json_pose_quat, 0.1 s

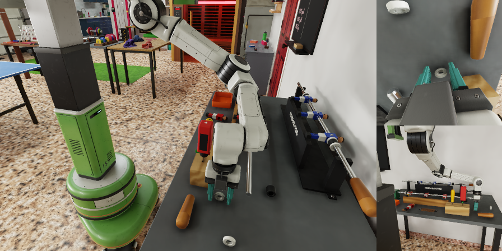R 673 -324 847, 0 0 -100, -100 0 0, 47. Base. Camera 693 -782 1366, -23 83 -50, 96 26 0
{"arm": {"position": [0.673, -0.324, 0.847], "rotation": [0.000, 0.706, -0.709, -0.002], "gripper": 0.047}, "base": [0.000, 0.000, 0.000]}

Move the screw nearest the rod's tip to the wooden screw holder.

{"arm": {"position": [0.673, -0.321, 0.877], "rotation": [0.001, 0.712, -0.702, -0.002], "gripper": 0.020}}
